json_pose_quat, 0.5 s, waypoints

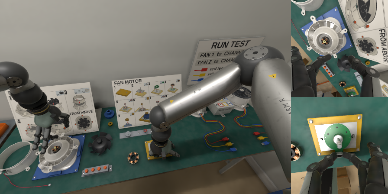R 385 -74 37, 3 -8 -100, 17 -98 8, 9, tips 0 -14 144, 23 78 145, 0 13 146, -23 86 142. L 446 399 159, 0 0 -100, 94 -34 0, 43, tips 0 32 145, 23 -101 130, 0 -29 147, -23 -101 130. Base. Camera 138 2 655, 74 0 -68, 0 -100 0
{"right": {"position": [0.385, -0.074, 0.037], "rotation": [0.041, 0.996, 0.084, 0.013], "gripper": 0.009, "thumb": [0.000, -0.014, 0.144], "index": [0.023, 0.078, 0.145], "middle": [0.000, 0.013, 0.146], "ring": [-0.023, 0.086, 0.142]}, "left": {"position": [0.446, 0.399, 0.159], "rotation": [0.002, 0.819, 0.573, 0.001], "gripper": 0.043, "thumb": [0.000, 0.032, 0.145], "index": [0.023, -0.101, 0.130], "middle": [0.000, -0.029, 0.147], "ring": [-0.023, -0.101, 0.130]}, "base": [0.000, 0.000, 0.000]}

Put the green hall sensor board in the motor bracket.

{"right": {"position": [0.385, -0.074, 0.035], "gripper": 0.014, "thumb": [0.000, -0.017, 0.144], "index": [0.023, 0.079, 0.145], "middle": [0.000, 0.016, 0.146]}, "left": {"position": [0.446, 0.399, 0.160], "rotation": [0.002, 0.819, 0.573, 0.002], "index": [0.023, -0.103, 0.129], "middle": [0.000, -0.030, 0.147], "ring": [-0.023, -0.103, 0.129]}}
